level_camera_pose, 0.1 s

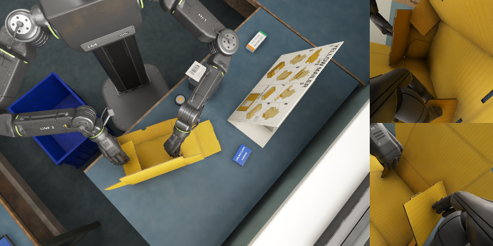R -238 934 152, 8 100 2, 56 -3 -83, 81, tips 13 -11 103, 17 90 104, 3 90 105, -10 90 102, -24 88 86. L -30 999 143, 23 85 -47, 87 4 49, 0, tips 14 -31 104, 14 -41 105, 5 -38 53, -9 -36 47, -18 -35 43. Base. Camera 1045, 1 96 26, 100 -1 0
R440734288508600502556497417081t500500500i500500500m500500500r500500500l500500500 L492750286523585453587504549000t500500500i500500500m500500500r500500500l500500500 B500500500

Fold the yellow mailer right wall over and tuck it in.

R440735293512599498550493414081t500501500i501495502l500500501 L493751286523585453587503549000t503476489i506526484l501501501
